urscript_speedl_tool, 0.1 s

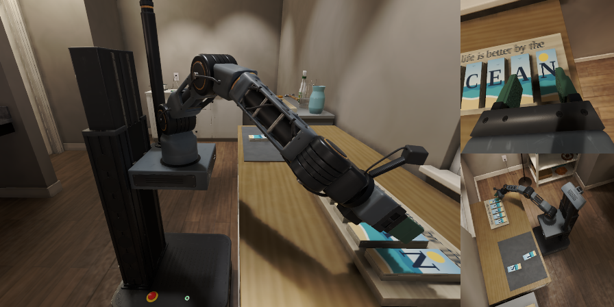R 299 264 324, 81 59 -2, -2 0 -100, 61. Base. Camera 1183, 0 38 93, 100 1 0

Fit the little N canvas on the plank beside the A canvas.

speedl(in_tool([-0.044, -0.146, -0.156, 0.10, -0.19, -0.01]), a=5)
rq_move(1)
set_base([0.000, 0.000, 0.00])
